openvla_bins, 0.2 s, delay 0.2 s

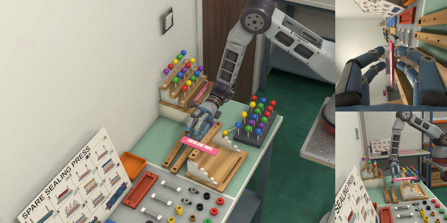R 98 85 1692, -52 73 -44, 16 60 79, 23, tips 19 -19 146, 18 20 147, -18 19 147, -18 -20 147. Base. Camera 1350, -7 -73 -68

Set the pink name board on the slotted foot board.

124 134 124 128 128 128 47 128 128 128 128 128 128 128 128 128 128 128 128 128 128 128
